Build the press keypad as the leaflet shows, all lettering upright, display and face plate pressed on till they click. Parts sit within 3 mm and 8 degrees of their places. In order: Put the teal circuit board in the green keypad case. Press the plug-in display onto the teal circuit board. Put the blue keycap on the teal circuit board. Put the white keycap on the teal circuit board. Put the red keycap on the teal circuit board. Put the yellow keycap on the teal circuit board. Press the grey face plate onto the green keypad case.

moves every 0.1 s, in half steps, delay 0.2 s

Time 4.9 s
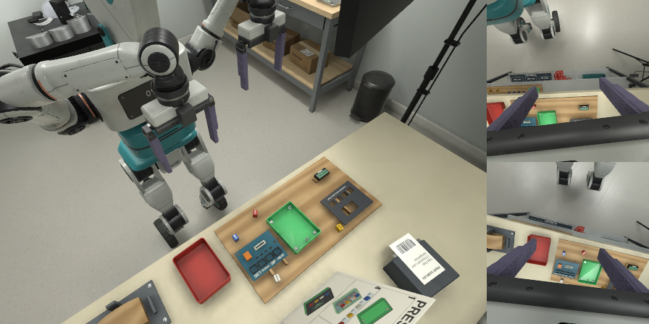C553 R462625353501600500575499566128e389572346 L508620423500600500575500566128e499568496

hold
B501500503
B503500511
B505500523
B508500534
R501500501 L501500501 B510500544
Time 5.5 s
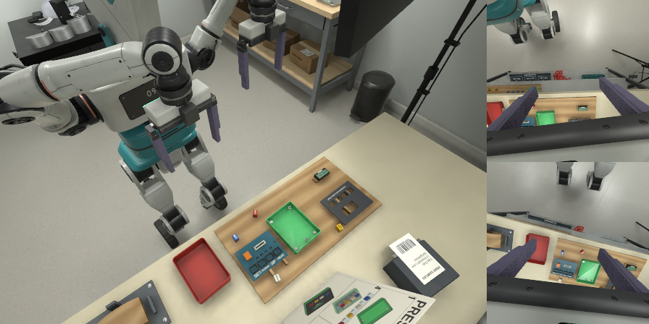C553 R464625354501600500574499568128e390572345 L509620425500600500574500567128e499568497

L501500501 B513501553
R501500501 B515501561
R503500503 B516501567
B517501572
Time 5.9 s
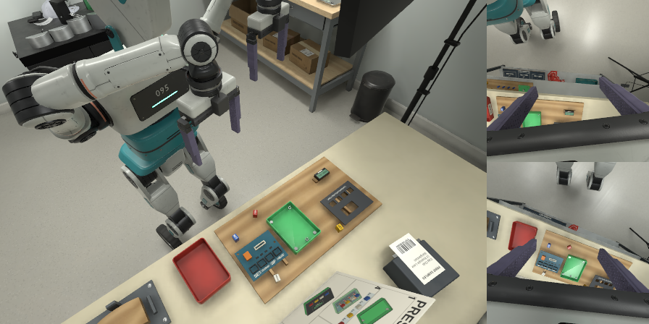C553 R480625360501600500563499577128e406572342 L514620437500600500563500577128e494568507

L499500501 B517501576
B518501578
B518502577
B518502575
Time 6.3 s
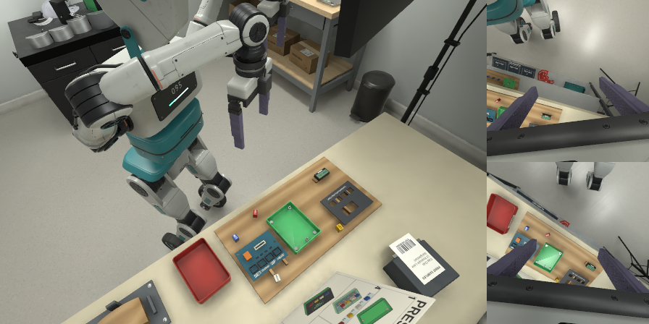C553 R502625376500600501544499590128e434572341 L518621458500600500545500590128e484568521

B517501572
B516501568
B514501561
B512501553
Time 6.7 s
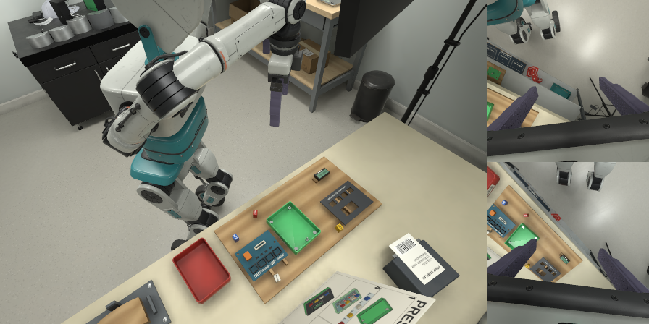C553 R521625395500600500523500597128e462572346 L518621479500600500523500597128e470568533

B510500543
B508500533
R500500497 B505500523
R500500497 L501500499 B503500512
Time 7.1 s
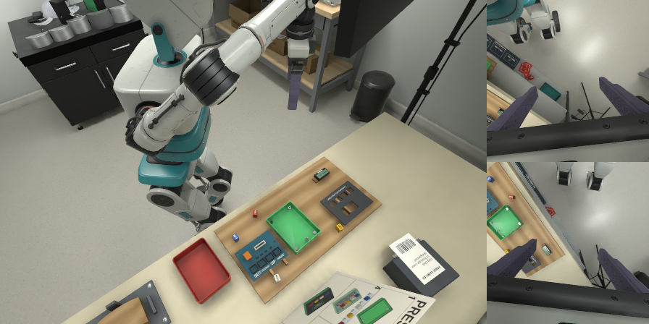C553 R531625411500600500508500600128e482572354 L515621493500600500508500600128e458568539

hold
R500500497 L500500497
hold
hold
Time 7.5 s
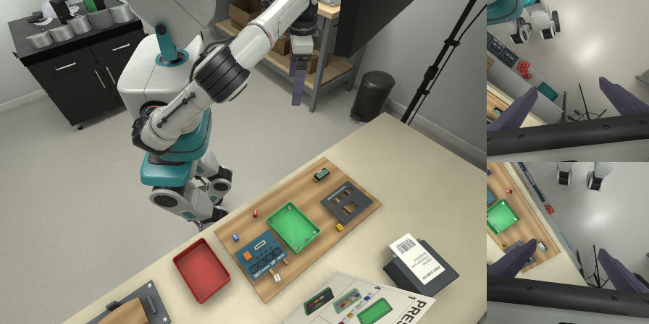C553 R532625414500600501505499600128e487572356 L514621496500600500505500600128e455568540

hold
hold
R495508485500512500460
R491520466500524500460
R487530444500538500460
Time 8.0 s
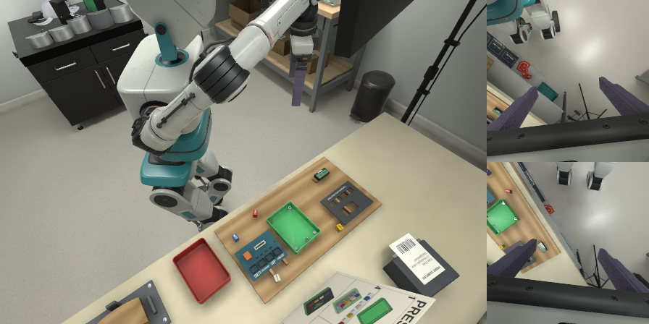C553 R532625413500600501506499600128e486572356 L514621496500600500505500600128e455568540

R483540428500550500460
R481544421500556500473e462502430
R480544420500558500500e459502433
R480544420500558500500e460508434
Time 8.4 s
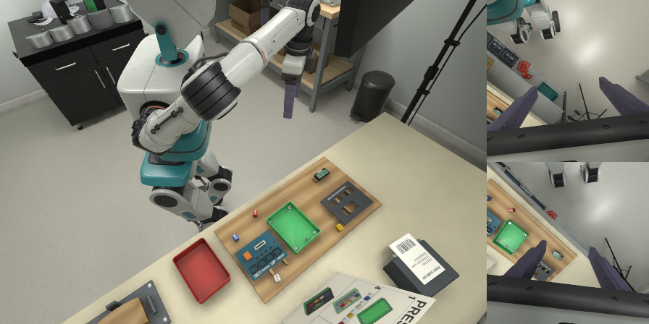C553 R529633400501600501537499593082e482573344 L514621496500600500505500600128e455568540

R480546420500558500500e460512437
R478546418500558500500e465526436
R478544418499558501500e469540431
R478546418500558503500e473552430
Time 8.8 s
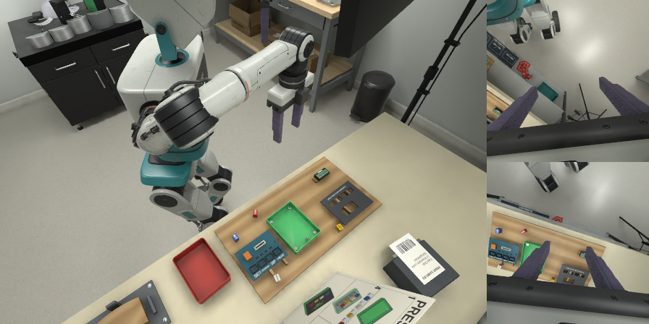C553 R524643383501600501574499568074e473574330 L514621496500600500505500600128e455568540

R480546420500558500500e469552434
R480546420500558500500e466560437
R480544420499558501500e463560443
R480546420499558501500e459564447
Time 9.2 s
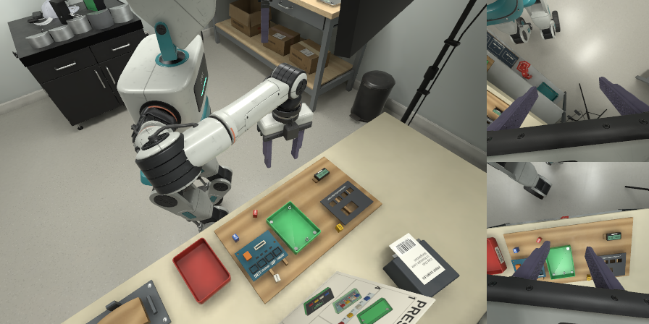C553 R519653365501600501596499530074e466585315 L514621496500600500505500600128e455568540

R480546420499558501500e457566453
R478546418499558501500e455572457
R478544418499558501500
R478546418499558499500
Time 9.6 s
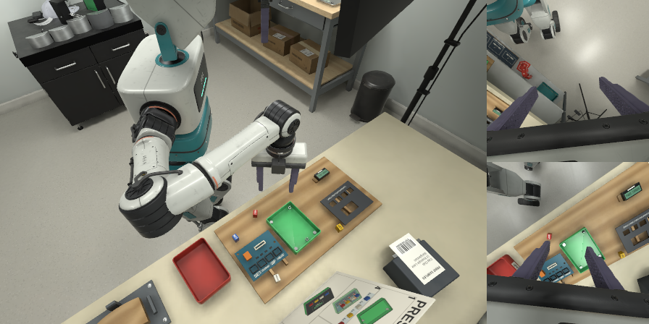C553 R515663348501600501599500485074e456599303 L514621496500600500505500600128e455568540

R480546420499558499500
R480546423499558501500
R481548424499556501500
R483550434500548500500
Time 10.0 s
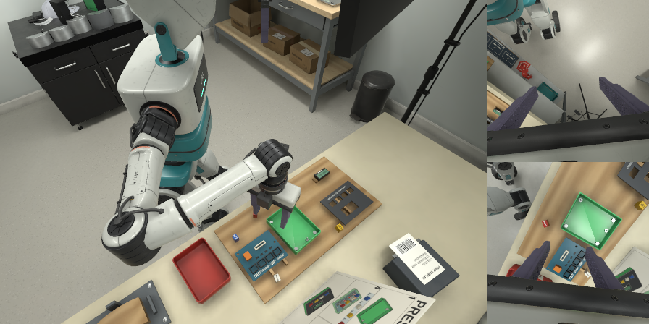C553 R510673330501600501583500444074e445614296 L514621496500600500505500600128e455568540

R486548448500536500500
R491544466497522500500
R497536483497510500500
R500520494
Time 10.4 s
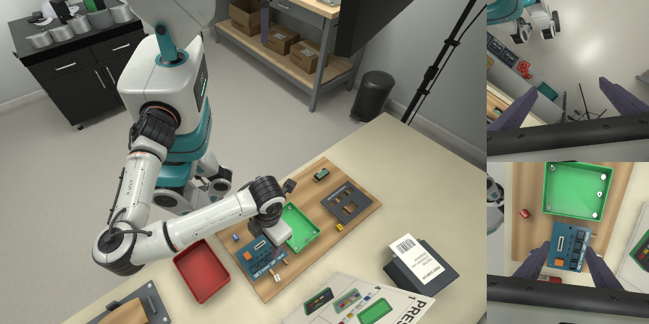C553 R506684317501600501560501420074e435625294 L514621496500600500505500600128e455568540

R500506500500502500500
hold
hold
R500520500499498501500
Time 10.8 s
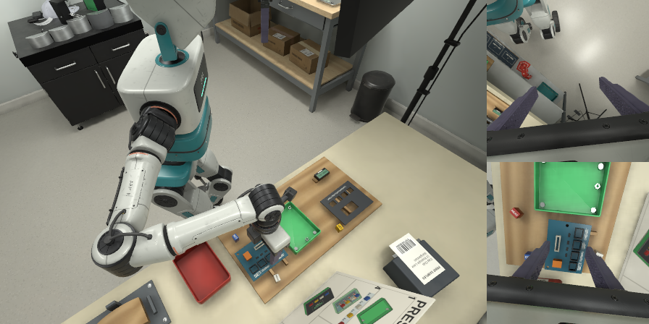C553 R506688316501600501557500418074e434626294 L514621496500600500505500600128e455568540

R500536497
R500532497
R500518500
R500508500
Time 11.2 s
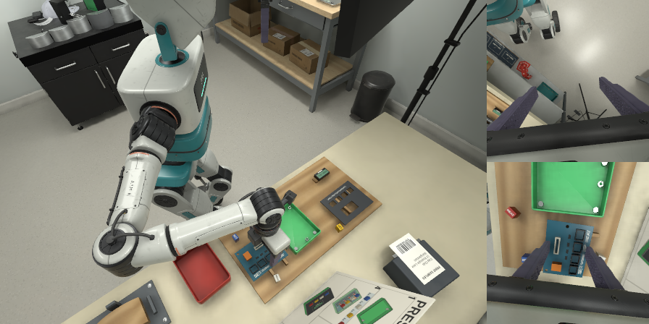C553 R506693315500600500558500419074e435626294 L514621496500600500505500600128e455568540

hold
hold
R500500500500500500475
hold
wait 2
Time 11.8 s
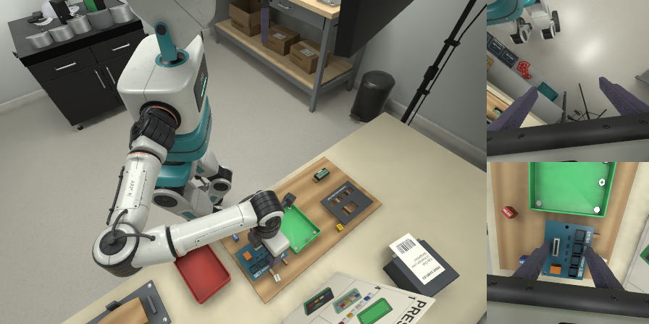C553 R506694315500600500558500418074e434627294 L514621496500600500505500600128e455568540

hold
hold
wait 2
R500478500
R503454503500506500500
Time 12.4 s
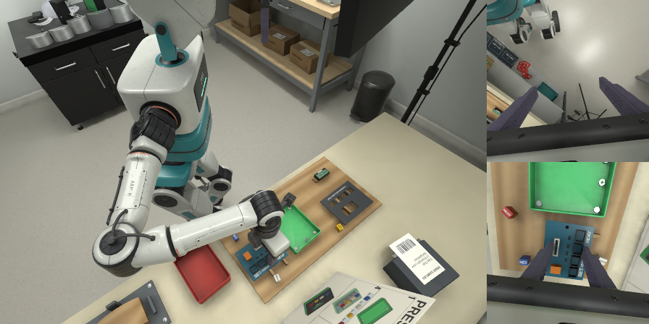C553 R506694315500600500558500418058e434627294 L514621496500600500505500600128e455568540

R513442512500524500500
R526442519500546500500
R536462526500562500500
R542484532500572500500
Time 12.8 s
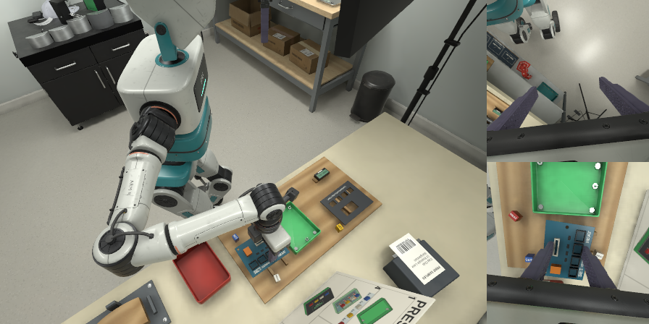C553 R507686316500600500551500414058e436625294 L514621496500600500505500600128e455568540

R543496533500578500500
R543500533500578500500
R543500533499578499500
R543500533499578499500
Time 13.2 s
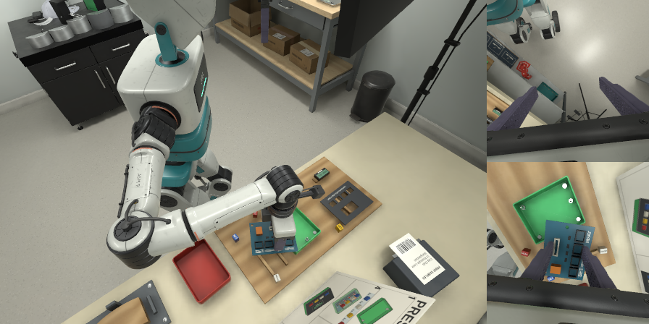C553 R516681323499600500501500400058e446617296 L514621496500600500505500600128e455568540

R542502532500576497500
R539508529500572497500
R530522523500558500500e534484516
R523534519500540500500
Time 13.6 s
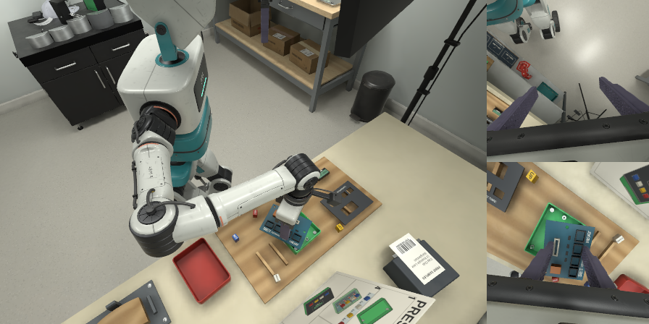C553 R525681330500600500445500416058e457611299 L514621496500600500505500600128e455568540

R513534510500522497500
R503528503
R500516500
R500506500
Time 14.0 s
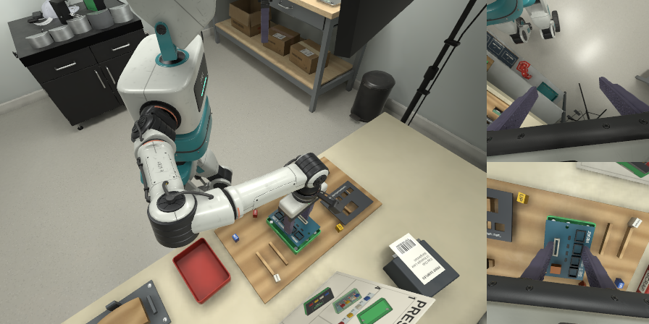C553 R531688334500600500421500438058e464610302 L514621496500600500505500600128e455568540

R500500500
hold
hold
R499500499
R499502499
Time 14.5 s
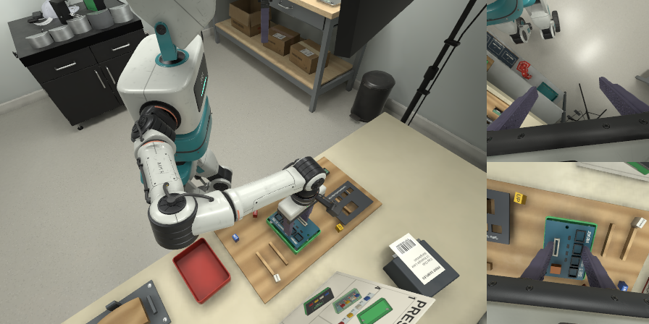C553 R531690334501600500421500438058e464611302 L514621496500600500505500600128e455568540

R499506499
R499510499
R500510500
R500510500
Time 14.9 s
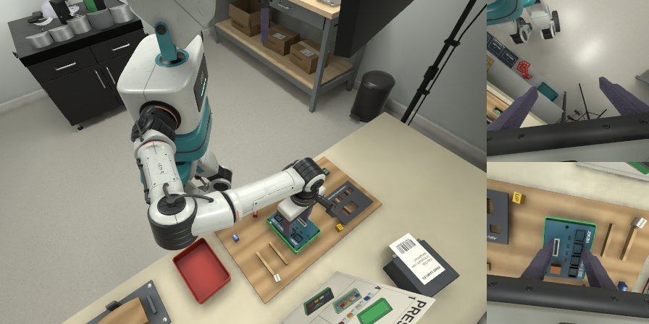C553 R530691333500600500421500438058e463611302 L514621496500600500505500600128e455568540

R500510500
R500510500
R500508500
R499508501
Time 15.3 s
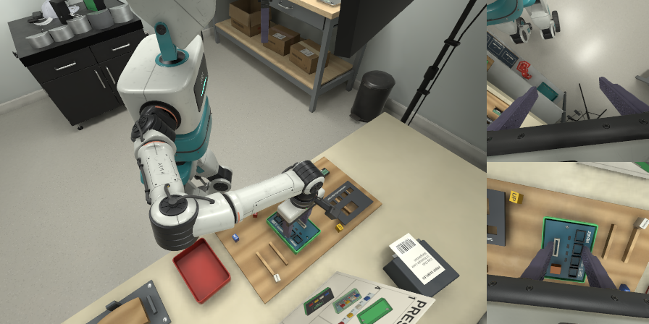C553 R530693333501600500421500438058e464612302 L514621496500600500505500600128e455568540

R499510501
R500510500
hold
hold
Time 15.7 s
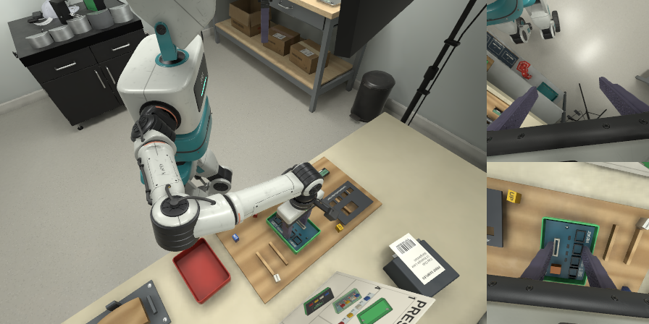C553 R530695333501600500421500438058e464612301 L514621496500600500505500600128e455568540

hold
R500500500500500500500
hold
hold
hold
R500500500500500500510
R500500500500500500507
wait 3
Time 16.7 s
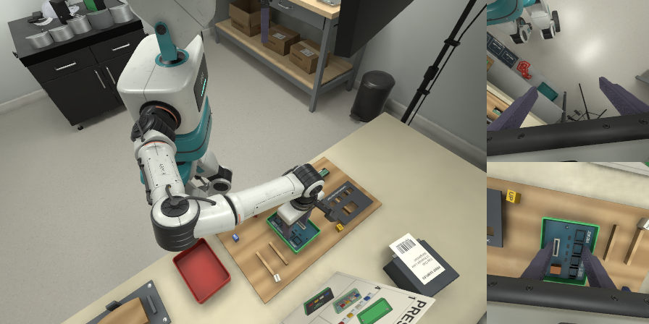C553 R530695333500600501421501438058e464612301 L514621496500600500505500600128e455568540

hold
R500492500
R500472500
R504452510499494501474
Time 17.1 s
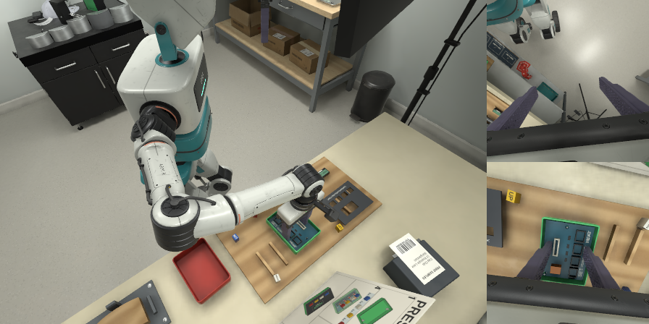C553 R530695333500600501421501438065e464612301 L514621496500600500505500600128e455568540

R515438528499478501500
R528440546500460500500
R535464561500446500500
R540488571500440500500
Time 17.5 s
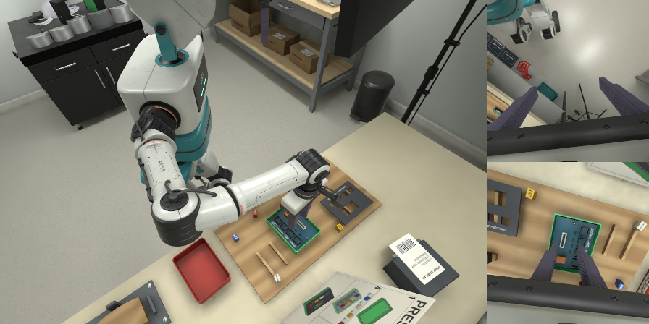C553 R533684337500600500429500430039e465609303 L514621496500600500505500600128e455568540

R543500574500438500500e560482547
R543500574500436500500
R543500574500436500500
R543500574501436499500
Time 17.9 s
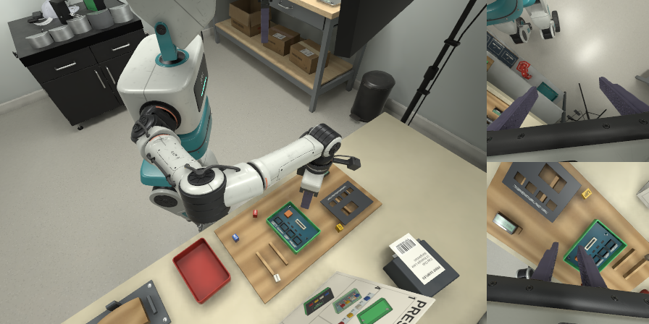C553 R542681353500600500468500405039e477605311 L514621496500600500505500600128e455568540

R544500573501436499500
R541500573500436500500
R541502573500438500500
R540508568501442499500
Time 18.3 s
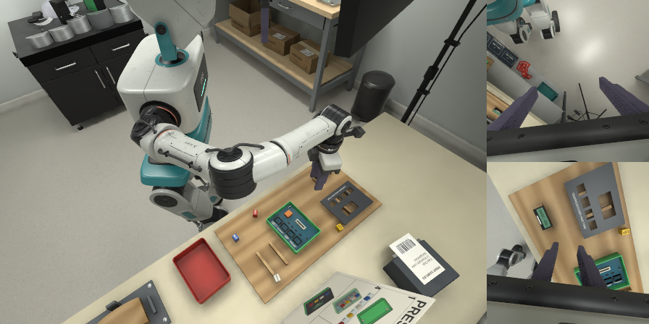C553 R551681369500600500516500401039e490605323 L514621496500600500505500600128e455568540

R534518557501450499500
R525528543501462499500
R515534522501480499500
R506530508501492499500
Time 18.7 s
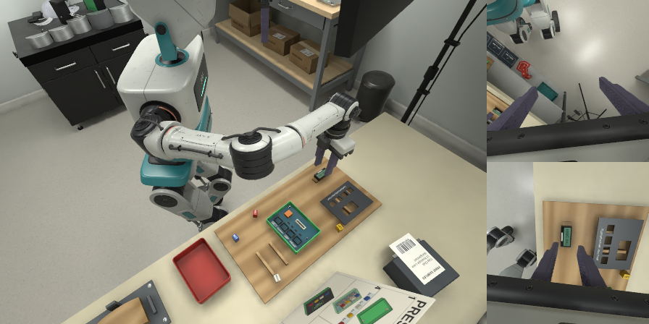C553 R559684382499600500554500416039e500608336 L514621496500600500505500600128e455568540

R501516501
hold
hold
R500518500e500502500
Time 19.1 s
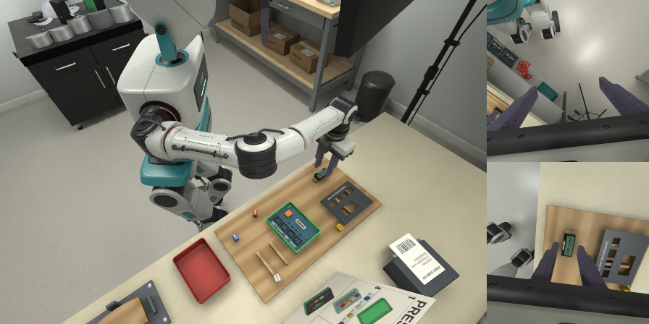C553 R560689384500600500560500420039e502611339 L514621496500600500505500600128e455568540

R501536499500502500500e503508503
R499534499
R500520500
hold
